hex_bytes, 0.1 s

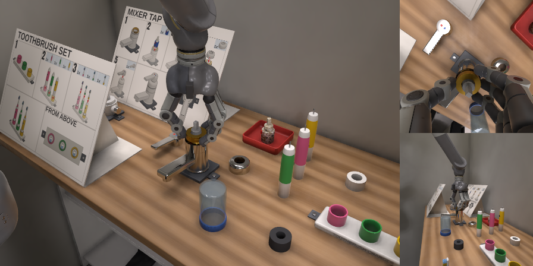R -24 499 747, 0 100 0, 100 0 -7, 43, tips 0 -31 176, 30 22 176, 0 36 179, -30 22 176. Base. Camera 616, -1 56 83, 100 2 0

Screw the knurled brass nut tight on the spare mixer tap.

8048088007FE7FDA8DD0D800800800800800800800800800800800800800800800
